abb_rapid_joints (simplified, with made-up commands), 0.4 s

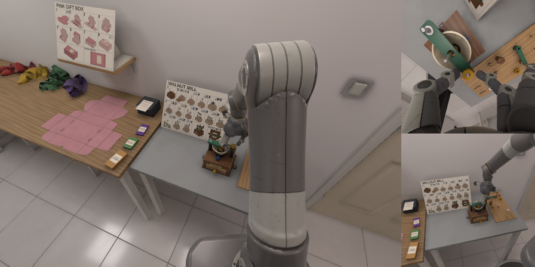R joints -4 31 -9 108 -8 47 48, 584 -39 183, 1 -3 -100, 38 -92 4, 36, tips 0 -30 176, 30 124 158, 0 29 178, -30 123 158. Torso joints 813. Base. Camera 19 152 901, 67 -4 -74, -6 -100 0
MoveAbsJ [-4.4,31.3,-9.4,107.9,-7.7,46.9,48.0], v10, fine, tool0;
g_MoveTo 35.5;
Set_thumb [0.0,-30.2,175.6];
Set_index [30.3,123.8,157.8];
Set_middle [0.0,28.7,178.2];
Set_ring [-30.3,123.2,158.4];
Set_torso [812.8];
Set_base [0.0,0.0,0.0];

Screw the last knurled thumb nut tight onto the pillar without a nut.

MoveAbsJ [-3.0,28.7,-9.9,108.1,-8.8,49.8,45.3], v80, fine, tool0;
g_MoveTo 40.7;
Set_thumb [0.0,-33.1,175.6];
Set_index [30.3,125.3,156.3];
Set_middle [0.0,30.6,178.2];
Set_ring [-30.3,124.6,157.5];
Set_base [-0.2,0.0,0.0];
